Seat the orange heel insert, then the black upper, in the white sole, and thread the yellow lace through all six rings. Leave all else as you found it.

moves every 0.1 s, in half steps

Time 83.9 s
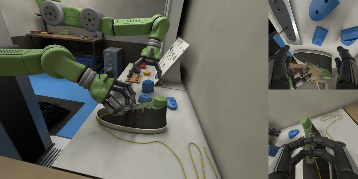C528 R501561337584555503481534408000t518495631i518505632m482506632r482494632e372520327 L515557385480590460597511477126t518574647i518426647m482426647r482574647e451500418

R506500497
R507498497
R510496498
R510498498
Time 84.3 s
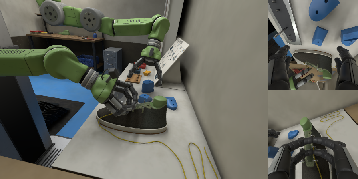C528 R503561336584555503481534408000t518495631i518505632m482506632r482494632e374521328 L516557385480590460597511477126t518574647i518426647m482426647r482574647e451500418

Rt500504496i500491493m500491493r500509493
Rt500498499i500501497m500500497r500500497
Rt500493499i500507498m500506498r500494498
Rt500494500i500508499m500507499r500493499
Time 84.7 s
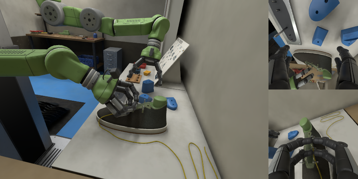C528 R504561336584555503481534408002t518490630i518508630m482509630r482491630e374521328 L516557385480590460597511477126t518574647i518426647m482426647r482574647e451500418

Rm500507500
R500498500m500503501
Rr500499500
R498500500502500500500
